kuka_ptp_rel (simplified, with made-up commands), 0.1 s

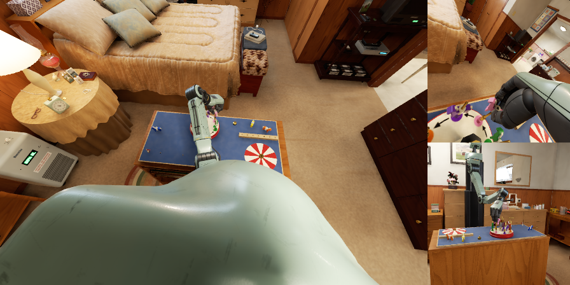R joints -33 29 82 -37 -93 57, 659 242 920, 3 -6 -100, 84 -53 6, 11, tips 19 41 149, 30 73 150, 8 70 150, -14 52 67. Torso joints 671. Base. Head 21 62. Camera 70 24 1636, 45 17 -88, 37 -93 0

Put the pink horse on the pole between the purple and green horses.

PTP_REL {A1 -0.02, A2 -0.17, A3 -0.53, A4 0.01, A5 0.53, A6 0.42}
GRIP(0.0)
